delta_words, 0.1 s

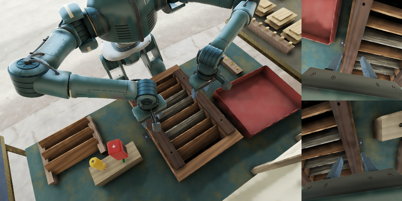R -48 633 268, 0 100 0, -86 0 -51, 56. L 156 635 390, 0 100 0, -86 0 -51, 56. Base. Camera 743, -7 87 49, 100 8 0

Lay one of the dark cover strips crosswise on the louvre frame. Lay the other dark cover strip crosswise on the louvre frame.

R down 4 tipaway 0 L down 3 B500500500
